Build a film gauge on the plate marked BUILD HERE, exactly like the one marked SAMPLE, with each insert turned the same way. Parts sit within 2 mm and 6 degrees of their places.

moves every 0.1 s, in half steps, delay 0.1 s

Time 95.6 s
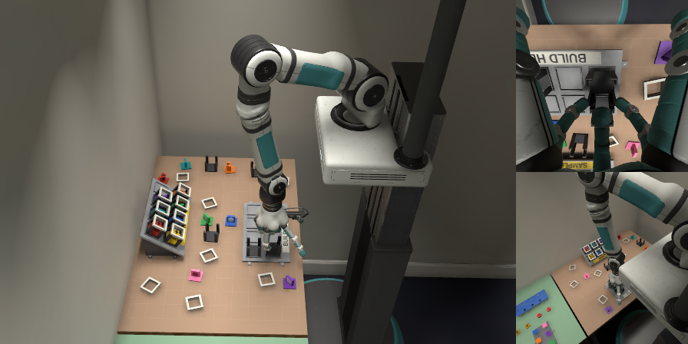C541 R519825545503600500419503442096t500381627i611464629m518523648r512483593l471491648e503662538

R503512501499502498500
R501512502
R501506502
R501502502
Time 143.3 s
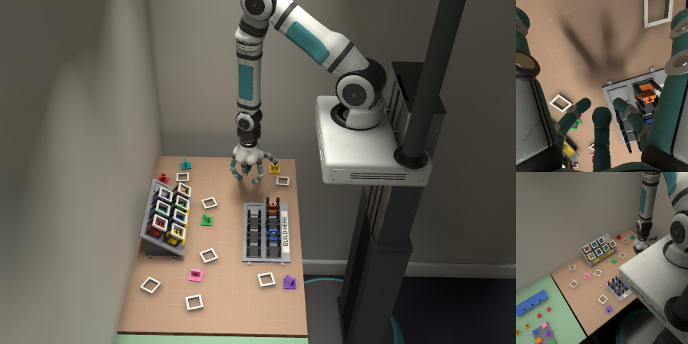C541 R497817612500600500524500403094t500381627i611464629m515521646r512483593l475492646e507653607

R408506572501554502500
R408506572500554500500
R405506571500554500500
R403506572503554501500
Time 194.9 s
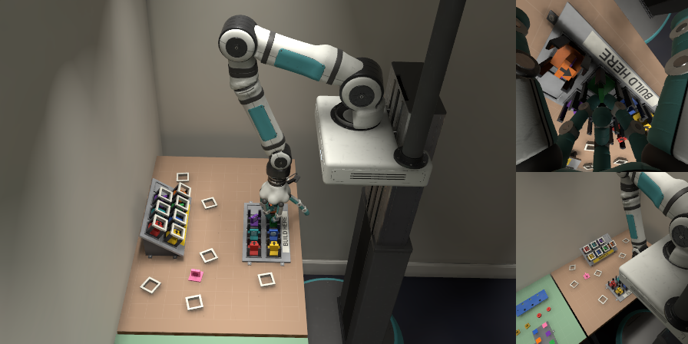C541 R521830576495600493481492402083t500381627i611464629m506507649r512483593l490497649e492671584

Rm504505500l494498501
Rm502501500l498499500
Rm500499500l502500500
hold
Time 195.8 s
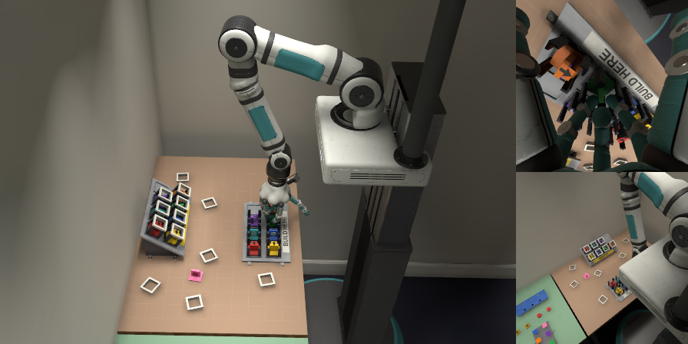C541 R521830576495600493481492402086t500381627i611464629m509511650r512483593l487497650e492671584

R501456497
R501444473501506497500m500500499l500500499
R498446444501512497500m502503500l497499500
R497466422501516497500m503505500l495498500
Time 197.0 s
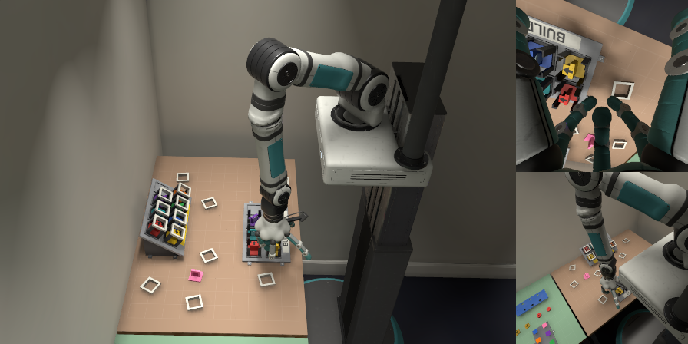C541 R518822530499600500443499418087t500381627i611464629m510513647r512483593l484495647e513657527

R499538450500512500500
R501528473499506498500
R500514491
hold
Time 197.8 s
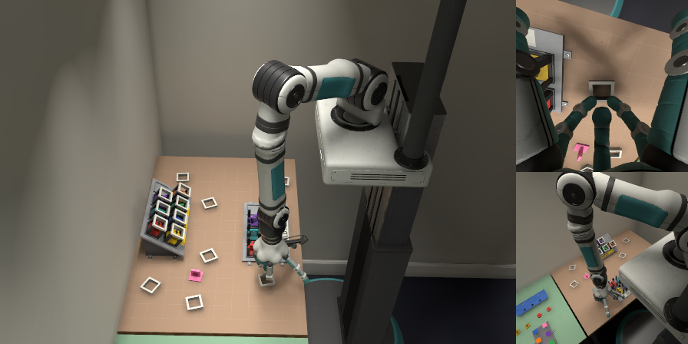C541 R518830517500600500435500424088t500381627i611464629m510513647r512483593l484495647e517666517

Rm503505500
Rm504505500l494498500
Rm504505499l494498499
Rm504505499l494498499
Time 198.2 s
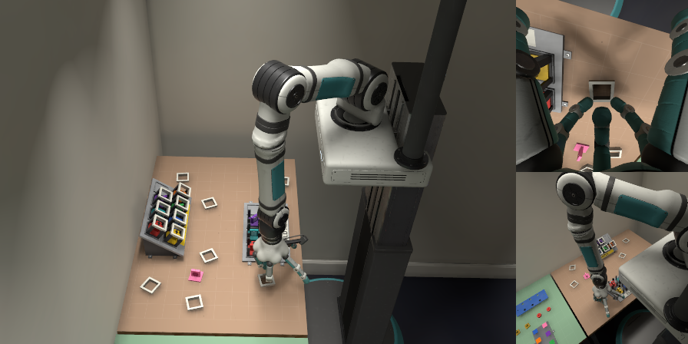C541 R518830517500600500435500424092t500381627i611464629m513519646r512483593l478493647e517666517

Rm504505500l494498500
Rm505507501l493498501
Rm505507501l492497501
Rm504506501
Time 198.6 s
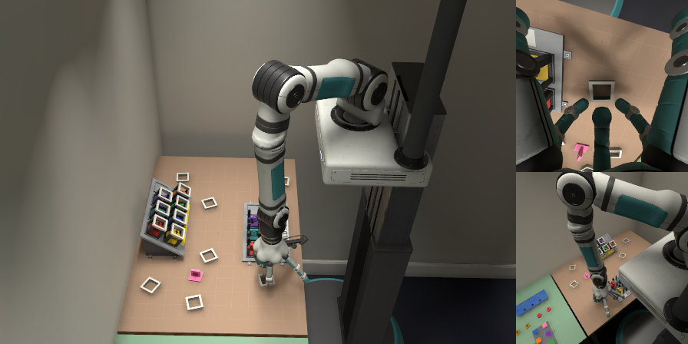C541 R518830517500600500435500424097t500381627i611464629m517524646r512483593l472491646e517666517

hold
hold
R501518502
R501536502
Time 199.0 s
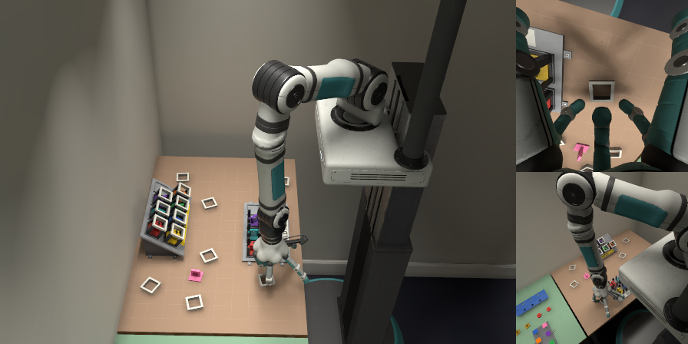C541 R518831517500600500435500424101t500381627i611464629m521529647r512483593l466488647e517666517

R501536502
R501526502
R504514503
hold
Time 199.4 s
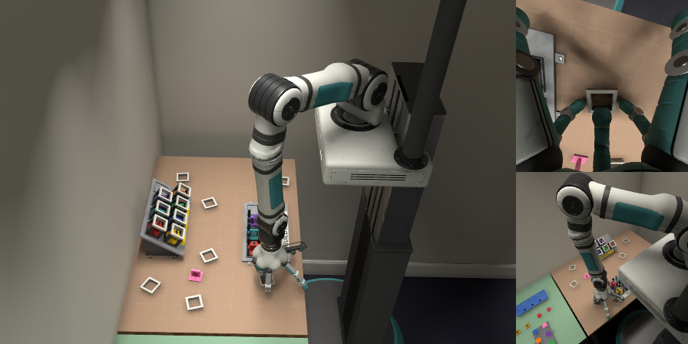C541 R517838517500600500435500424101t500381627i611464629m521530647r512483593l465488647e515673515

hold
hold
Rm496494500l507503500
hold
Rm496494500l507503500
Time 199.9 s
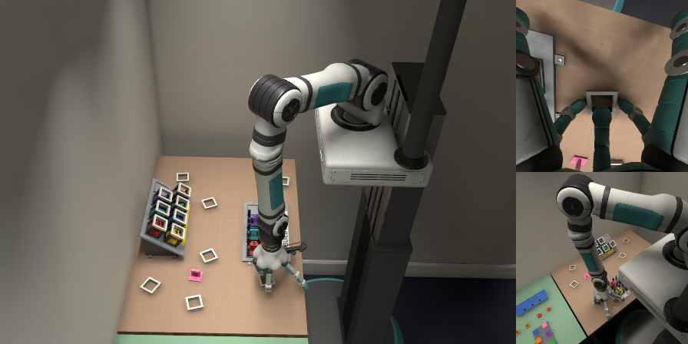C541 R518838517500600500435500424099t500381627i611464629m520528647r512483593l468489647e515674515

R501498502m497495500l505502500
Rm495493499l508503499
Rm494493499l509503498
Rm492493497l511504496
Rm489492495l512505495
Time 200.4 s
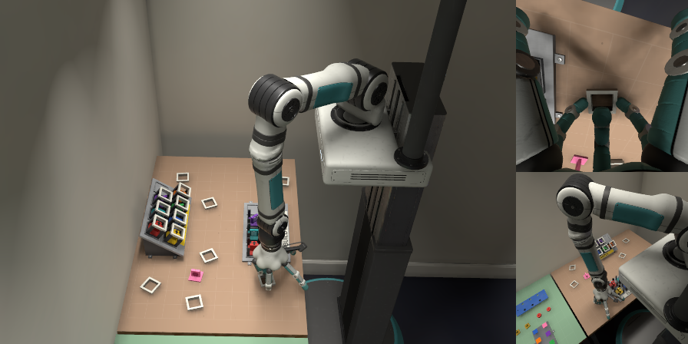C541 R517838517500600500435500424097t500381627i611464629m519524648r512483593l472490648e515674515

Rl512506495
Rm488493495l511508495
hold
hold
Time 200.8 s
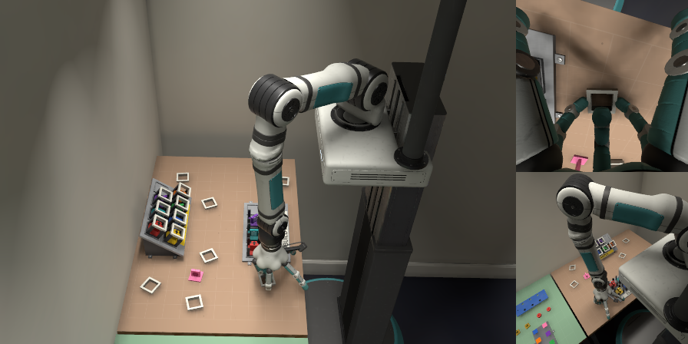C541 R518838517500600500435500424097t500381627i611464629m518524648r512483593l472489648e515674515

R501488502
R502474504501502502500
R506454522500504500500
R511440543500508500500
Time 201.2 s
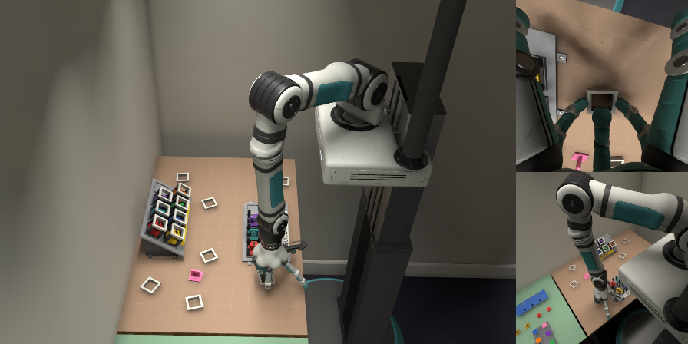C541 R517836517500600500434500425097t500381627i611464629m517525648r512483593l472490648e515671515

R515442570500516500500
R520450586500522500500
R521464587500524500500
R518478577500520500500
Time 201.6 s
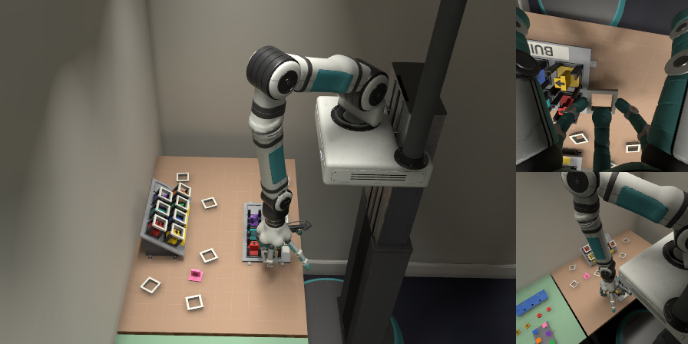C541 R520824531500600500426500432097t500381627i611464629m517525648r512483593l472490648e512660526

R514496558502514499500
R509508538503508501500
R507508519
hold
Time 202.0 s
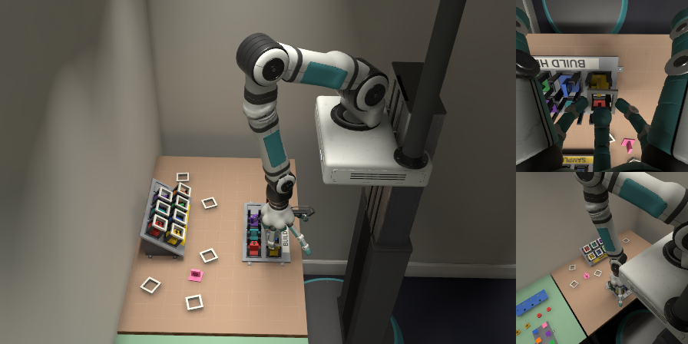C541 R523822544500600500419500441097t500381627i611464629m517525648r512483593l472490648e507659535

hold
hold
R504504503500494500500
R504510503500490500500
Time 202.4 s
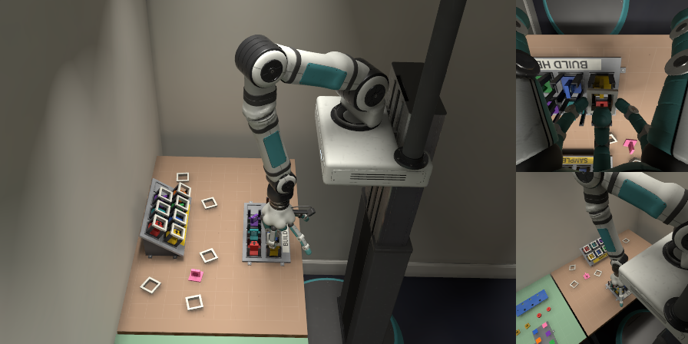C541 R523822545500600501419500441097t500381627i611464629m517525648r512483593l472490648e506660535

R504514503500492500500
R503514501
R501510502
R501508502
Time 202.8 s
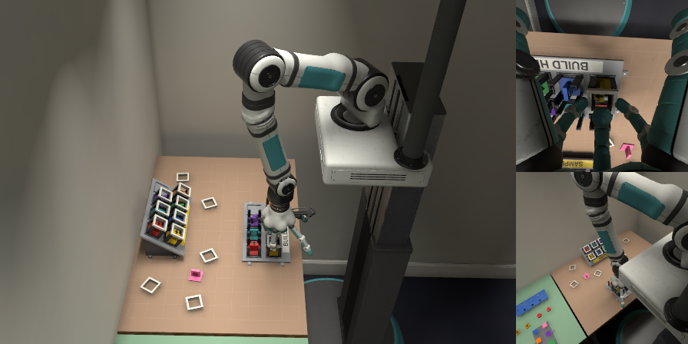C541 R524825545500600501422501437097t500381627i611464629m517525648r512483593l472490648e505663534

hold
R503500501498500501500
hold
hold
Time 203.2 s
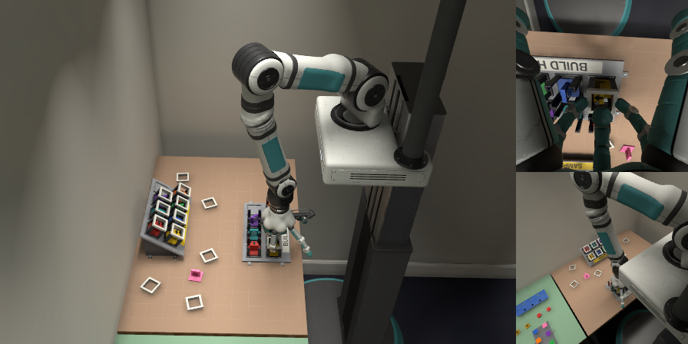C541 R524827545500600500422500437097t500381627i611464629m517525648r512483593l472489648e504665534

Rm503504500l495498500
Rm504506500l493498500
hold
Rm504505500l494498500
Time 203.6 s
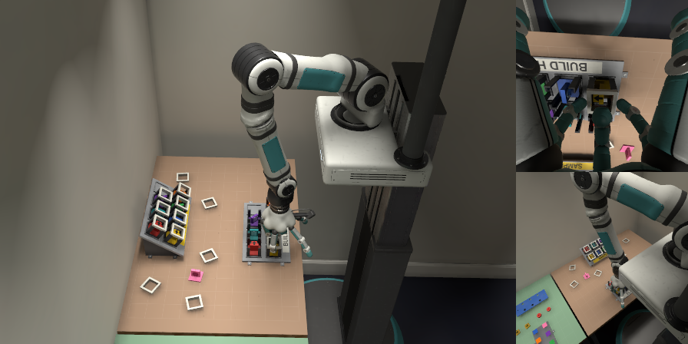C541 R524827545500600500422500437099t500381627i611464629m518527648r512483593l469489648e504665534

Rm502501499l498500499
Rm501499499l500501499
hold
Rm500499499
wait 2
R502484504
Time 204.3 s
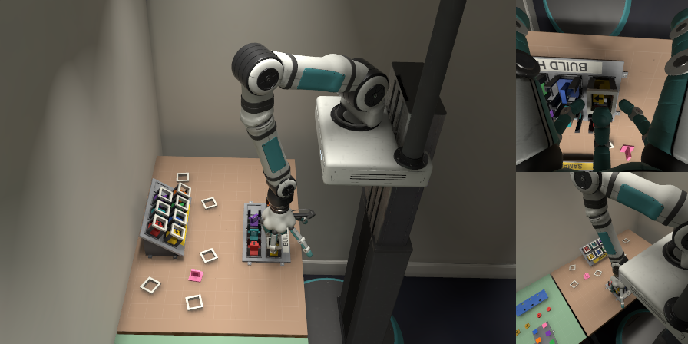C541 R524827545500600500422500437101t500381627i611464629m521529647r512483593l465488647e504665534

R502472510
R508474540500502500500
R511482575
R511490594500504500500
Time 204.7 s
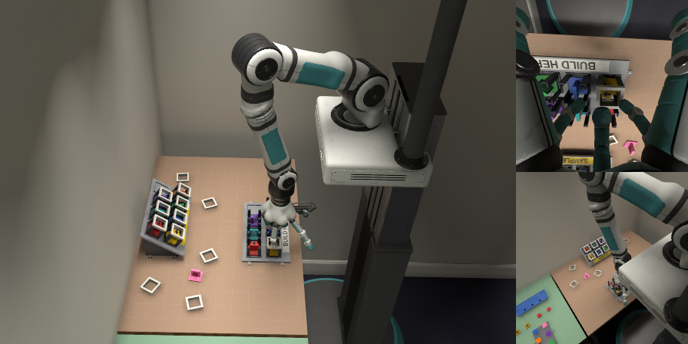C541 R525822551500600500422500438101t500381627i611464629m521529647r512483593l465488647e504661539

R513498600500504500500
R515502594500504500500
R514502591500506500500
R513502589
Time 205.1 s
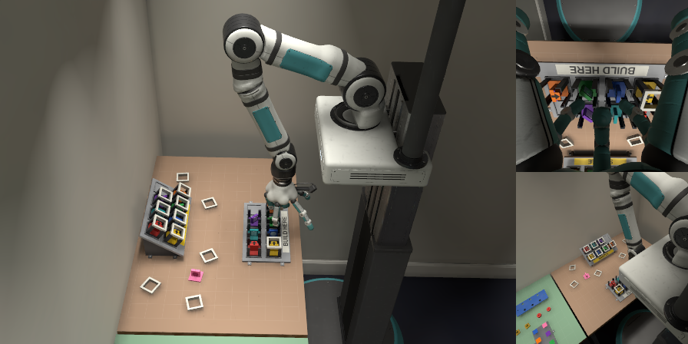C541 R527822572500600499420500440101t500381627i611464629m521529647r512483593l465488647e495662567

R515502588503504501500
R513502589503506501500
R512502592502506499500
R514502597502506499500
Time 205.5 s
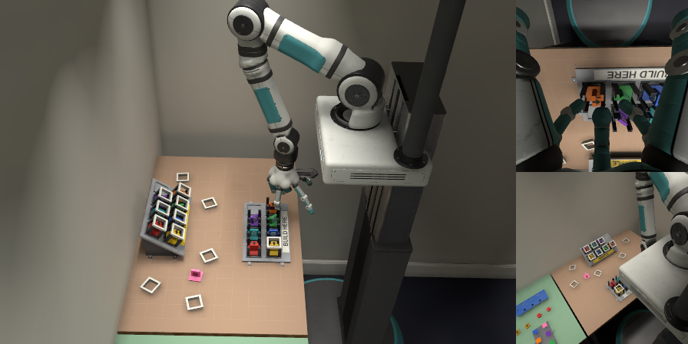C541 R529823591500600500418500443101t500381627i611464629m521529647r512483593l465488647e498663599

R514504601500506500500
R514510606500506500500
R515516608502506499500
R515520599
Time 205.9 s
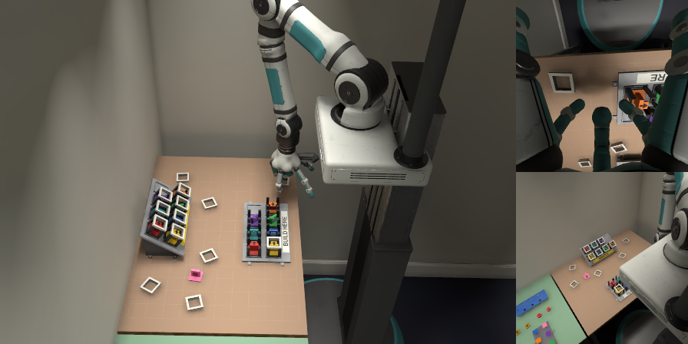C541 R532824614500600499415500447101t500381627i611464629m521529647r512483593l465488647e514662627

R512520583502504499500
R507520558
R505518535
R502510514
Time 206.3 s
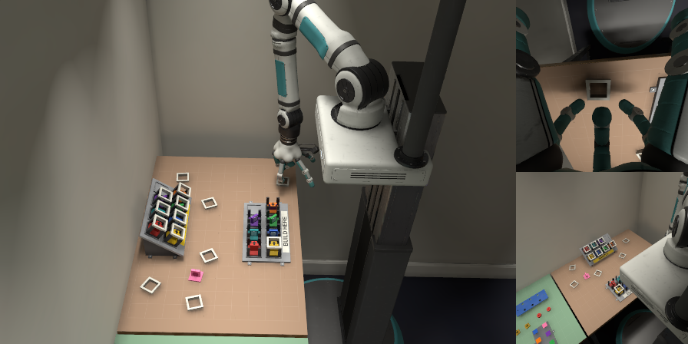C541 R534829631500600499414500449101t500381627i611464629m521529647r512483593l465488647e527665640

R501502502
hold
hold
hold
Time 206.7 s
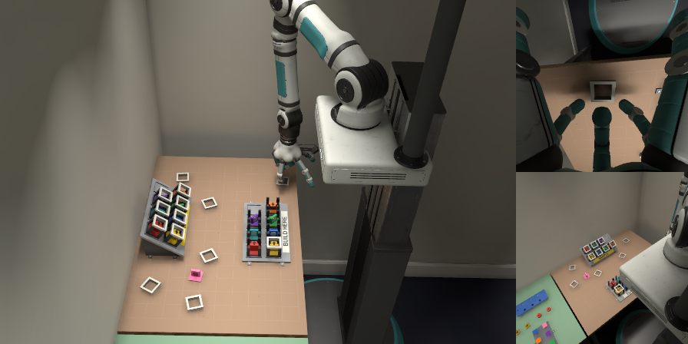C541 R534830632501600500414500449101t500381627i611464629m521529647r512483593l465488647e527666641

hold
R501500497
R500500496
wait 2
R502502499
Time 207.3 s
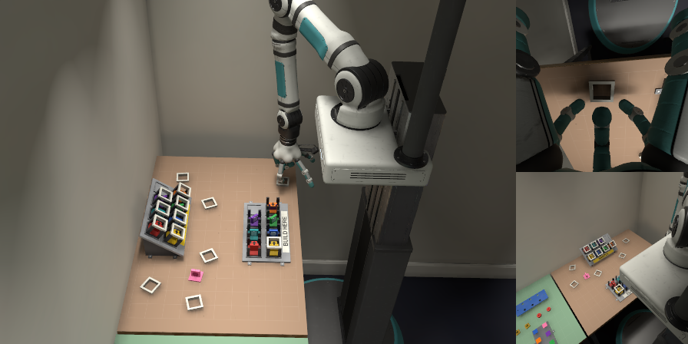C541 R534830632501600500414501449101t500381627i611464629m521529647r512483593l465488647e527667641

R502518499
R502534499
R502536499
R502526499
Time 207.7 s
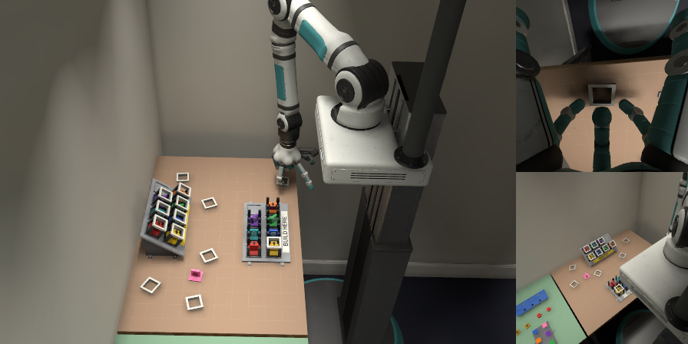C541 R534833632500600500414500449101t500381627i611464629m521529647r512483593l465488647e526671642

R501514497501502502500
hold
hold
hold
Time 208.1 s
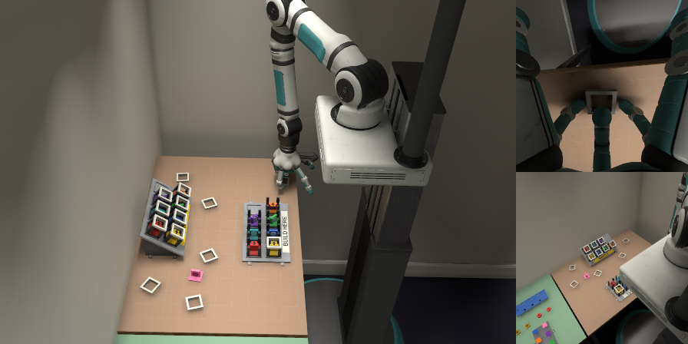C541 R534838631500600500414500449101t500381627i611464629m521529647r512483593l465488647e526675643

Rm496495501l507503500
hold
Rm496494500l507503499
Rm496495499l505502499
Rm494492498l508503499
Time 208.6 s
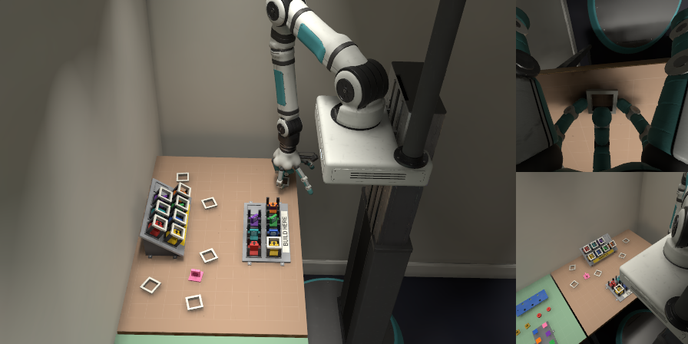C541 R534838631500600500414500449098t500381627i611464629m519526648r512483593l470490647e526675643

Rm494492497l509503498
Rm493491497
Rm491491496l511505496
Rm490492495l511507495
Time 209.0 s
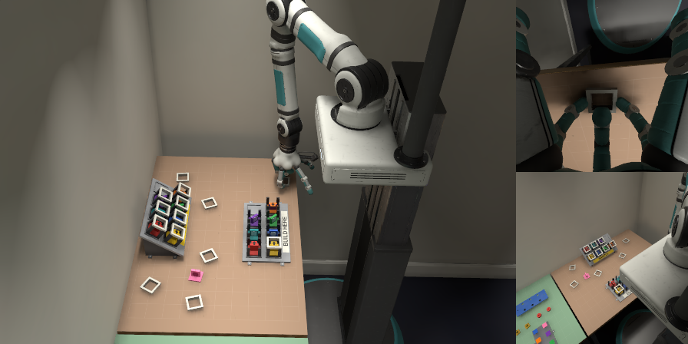C541 R534838631500600500414500449097t500381627i611464629m519523648r512483593l472490648e526675643

Rm488493495l511508495
hold
hold
R502488499
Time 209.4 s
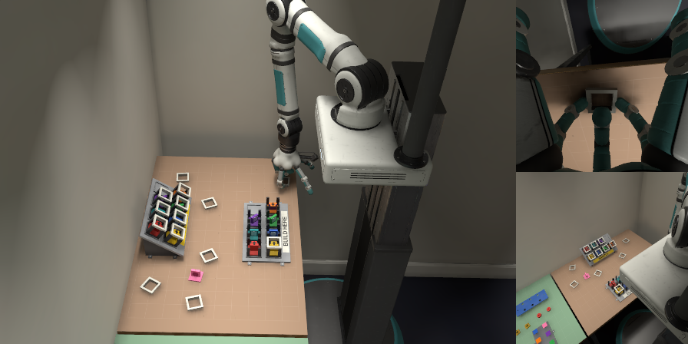C541 R534838631500600500414500449096t500381627i611464629m517524648r512483593l472490648e526675643

R500472496
R492454468500498500500
R483444435500496500500
R474448406500492500500
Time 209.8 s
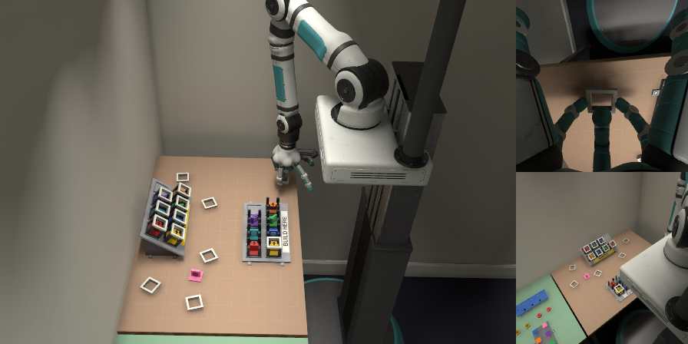C541 R533831627500600500414500449096t500381627i611464629m517524648r512483593l472490648e524669640

R470458388500490500500
R468468385498492501500
R472474392498492501500
R479488417
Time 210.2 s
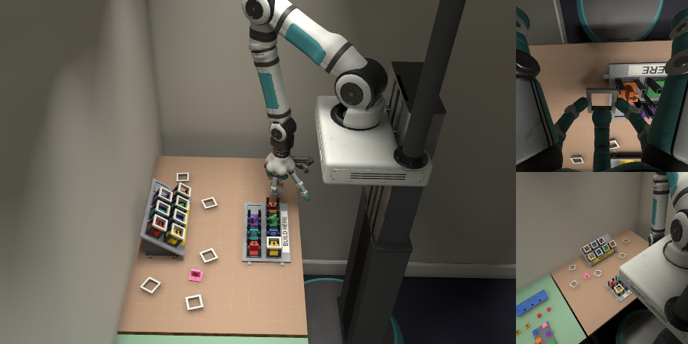C541 R526822603500600501418500443096t500381627i611464629m517524648r512483593l472490648e508661618

R488502446498498501500
R496506473498498501500
hold
hold
